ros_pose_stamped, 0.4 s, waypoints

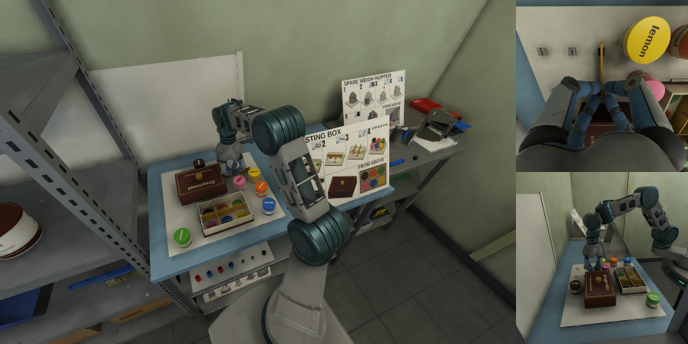R 628 -74 47, 0 0 -100, -62 78 0, 15, tips 0 -16 157, 18 0 156, 0 18 157, -18 0 156. Base. Camera 28 125 672, 62 -33 -71, -47 -88 1
pose: {position: {x: 0.6281, y: -0.0738, z: 0.0472}, orientation: {x: 0.329, y: -0.944, z: -0.001, w: 0.000}}
gripper: {position: 0.0151}
thumb: {thumb_x: 0.0000, thumb_y: -0.0165, thumb_z: 0.1568}
index: {index_x: 0.0179, index_y: 0.0000, index_z: 0.1563}
middle: {middle_x: 0.0000, middle_y: 0.0176, middle_z: 0.1566}
ring: {ring_x: -0.0176, ring_y: 0.0000, ring_z: 0.1564}
base: {forward: 0.0000, left: 0.0000, turn_left: 0.000}

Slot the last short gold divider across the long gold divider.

pose: {position: {x: 0.6284, y: -0.0739, z: 0.0406}, orientation: {x: 0.329, y: -0.944, z: 0.000, w: 0.000}}
gripper: {position: 0.0139}
thumb: {thumb_x: 0.0000, thumb_y: -0.0146, thumb_z: 0.1573}
index: {index_x: 0.0154, index_y: 0.0000, index_z: 0.1573}
middle: {middle_x: 0.0000, middle_y: 0.0150, middle_z: 0.1575}
ring: {ring_x: -0.0150, ring_y: 0.0000, ring_z: 0.1574}
base: {forward: -0.0001, left: 0.0000, turn_left: 0.000}
